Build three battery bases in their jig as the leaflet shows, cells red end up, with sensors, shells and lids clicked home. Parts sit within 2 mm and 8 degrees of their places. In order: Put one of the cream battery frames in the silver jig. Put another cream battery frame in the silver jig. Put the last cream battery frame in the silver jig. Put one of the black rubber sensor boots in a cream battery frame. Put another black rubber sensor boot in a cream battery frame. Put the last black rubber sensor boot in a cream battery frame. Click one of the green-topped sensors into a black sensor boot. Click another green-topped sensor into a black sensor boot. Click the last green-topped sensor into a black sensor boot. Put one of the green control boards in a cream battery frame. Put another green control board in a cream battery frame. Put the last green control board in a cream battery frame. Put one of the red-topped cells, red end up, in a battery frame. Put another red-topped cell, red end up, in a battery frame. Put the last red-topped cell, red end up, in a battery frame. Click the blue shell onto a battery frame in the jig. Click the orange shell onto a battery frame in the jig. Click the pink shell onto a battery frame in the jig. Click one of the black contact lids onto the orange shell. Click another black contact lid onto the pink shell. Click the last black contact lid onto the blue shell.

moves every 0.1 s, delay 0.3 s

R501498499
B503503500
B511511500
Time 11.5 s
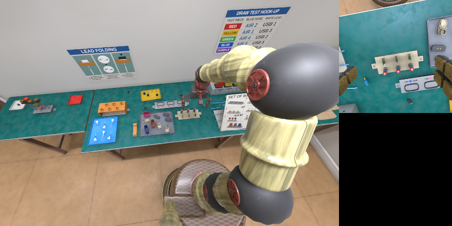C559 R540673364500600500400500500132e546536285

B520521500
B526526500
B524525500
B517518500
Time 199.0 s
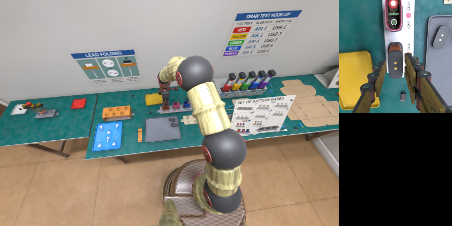C559 R492708397500600500514500401034e520568324

hold
hold
hold
R501499498
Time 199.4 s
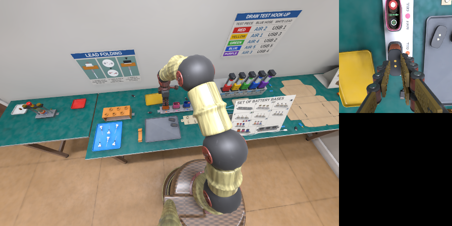C559 R492706397500600500514500401016e520567323

R501501498
R501503499
R501504500
R501503499
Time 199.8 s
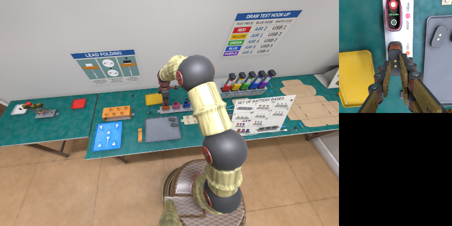C559 R492707397500600500514500401016e520567323

hold
hold
hold
R501505499
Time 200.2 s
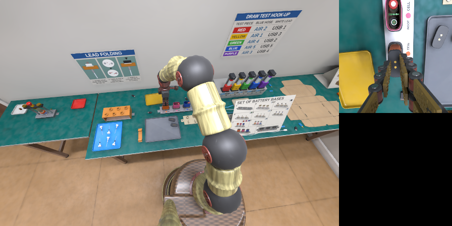C559 R492708397500600500514500401016e520568324

R501509499
R501512498
R501514498
hold
hold
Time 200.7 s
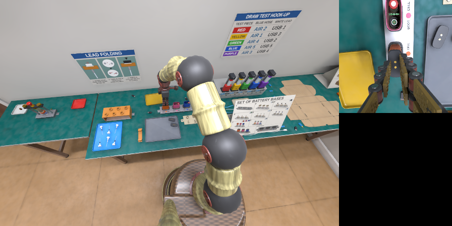C559 R492708398500600500514500401016e520569326

R502516498
R502518498
R502519498
hold
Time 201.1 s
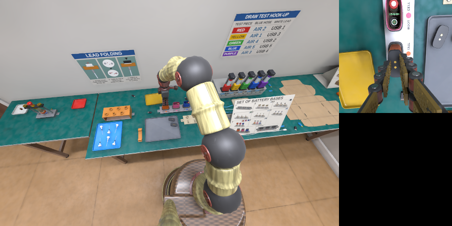C559 R491708399501600499514499401016e519570327

hold
R502512497
R502506497
R502499497
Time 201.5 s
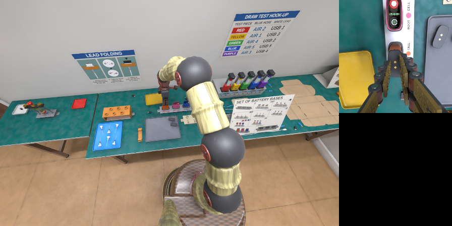C559 R491708400500600499514499401016e519570328

R502494497501500501521
R502493497
hold
R501495497501500500500
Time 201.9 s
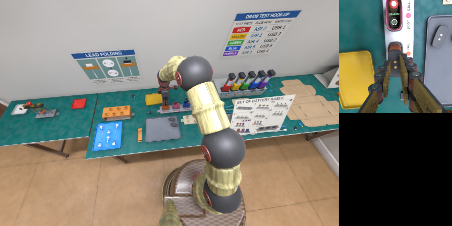C559 R492708397501600499514499401016e520568325

hold
hold
hold
hold
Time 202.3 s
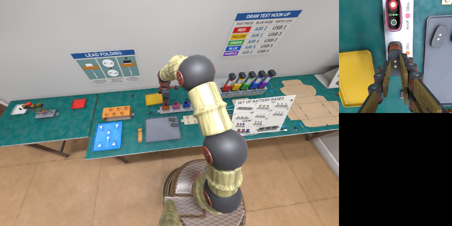C559 R492706397500600500513500401022e521567323

R501499499
R501501499
R501504499
R501504499
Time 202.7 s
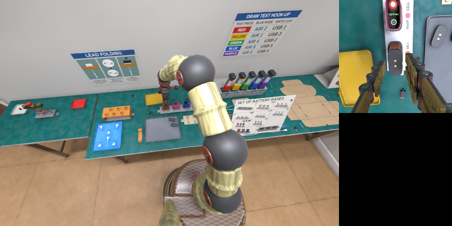C559 R492706397500600500513500401037e521567323

R501503499
hold
hold
R501498499500500500481
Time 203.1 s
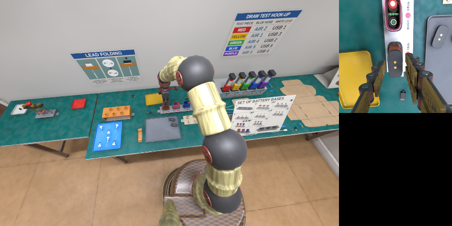C559 R492708397500600500513500401037e520568324

hold
hold
hold
hold
hold
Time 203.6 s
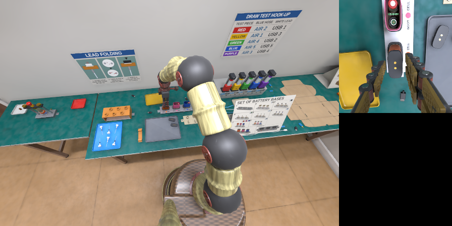C559 R492708397500600500513500401037e520568324

hold
hold
hold
hold
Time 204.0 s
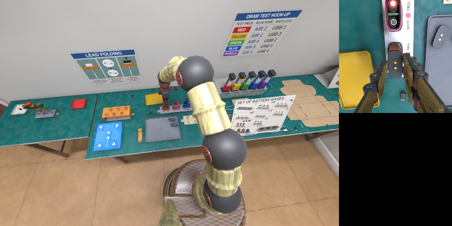C559 R492708397500600500513500401027e520568324

hold
hold
R501498499500497500500
R501498499500494500500
R501498499500494500500
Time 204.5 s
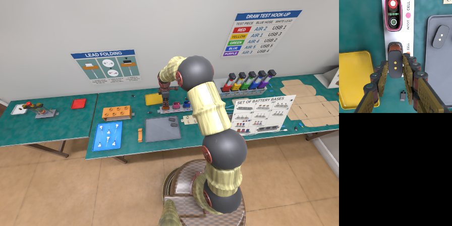C559 R492708397500600500513500401027e520568324

hold
hold
R501497499
R501495499
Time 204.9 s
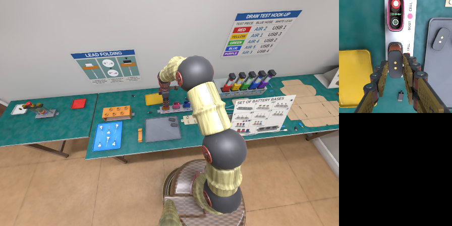C559 R492708397500600499519499402027e520568324

R501493499
R501491499
R501489499
R501487499500501500500
R501485499500503500500
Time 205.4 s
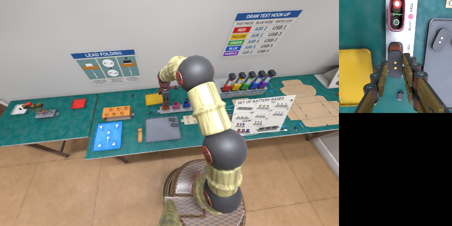C559 R492707397500600500520500402027e521567323

R501486498500504500500
R501490499
hold
hold
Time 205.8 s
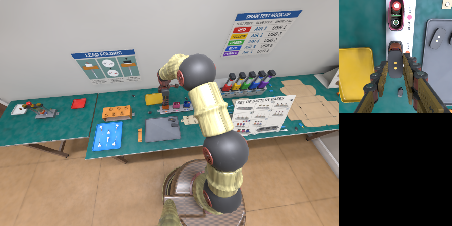C559 R492702397500600500518500402027e521565321

hold
R501499499500501500500
R501501499500502500500
R500505499
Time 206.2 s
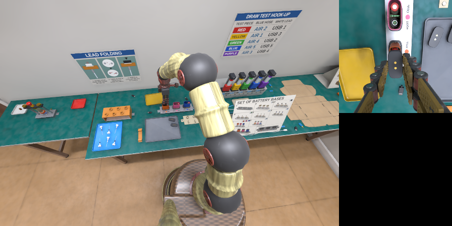C559 R492701397500600500516500401027e521564321

R500509499
R501512499
R501511499501500501500
R501507499
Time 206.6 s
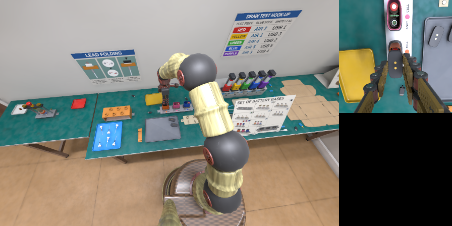C559 R492703397501600499514499401027e521566323

R501503499
R501502499
R501502499
hold
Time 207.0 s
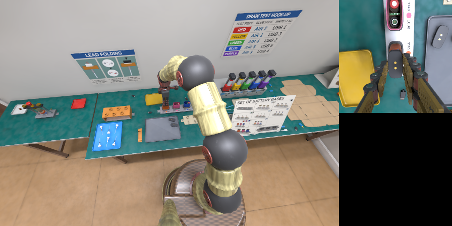C559 R492707397500600500514500401027e521568324

hold
hold
R501499499500500500510
R501499499500500500507
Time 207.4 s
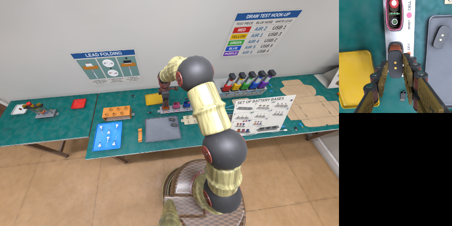C559 R492709397500600500514500401027e520568324

hold
hold
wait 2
R501495499
R501490499
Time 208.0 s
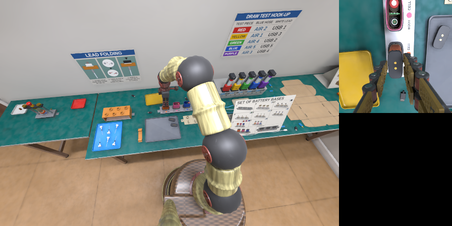C559 R492709397500600500514500401034e520568324

R501488499500500500482
hold
hold
hold
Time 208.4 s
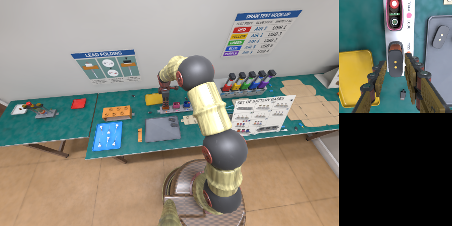C559 R492706397500600500514500401031e521567323

R501498499
hold
R501499498
R501502499
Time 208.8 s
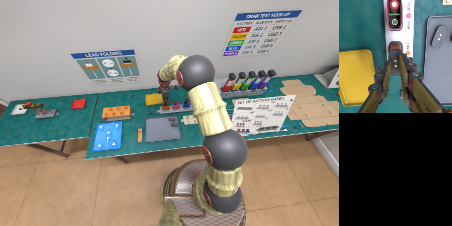C559 R492706397500600500514500401016e521567323

R501504499
R501504500
R501503499
hold
hold
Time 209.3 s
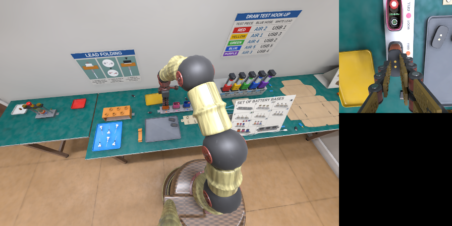C559 R492708397500600500514500401016e520568324

hold
R501505499
R501509499
R501511499
R501513499
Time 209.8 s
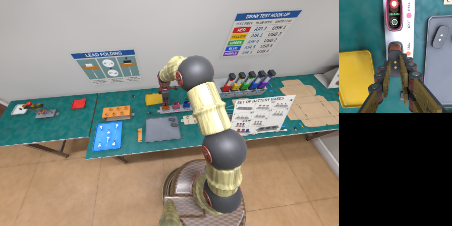C559 R492708397500600500514500401016e520568325

R501513499
hold
hold
R501502498
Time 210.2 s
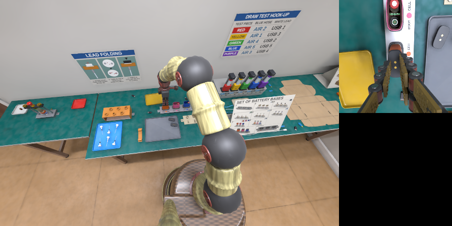C559 R491708399500600500514500401016e519569327

R503492495501500500524
R509485483
R516480468
R523485455501501501500
